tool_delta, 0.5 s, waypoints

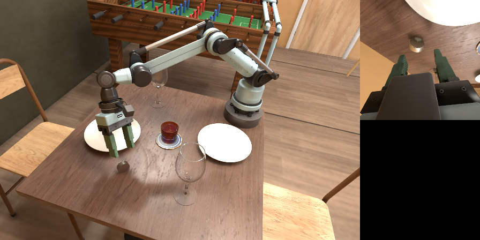R -136 536 484, 21 91 -36, 57 18 80, 56. Camera 614, 5 64 76, 100 -8 0

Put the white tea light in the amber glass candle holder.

R488509505496533441480
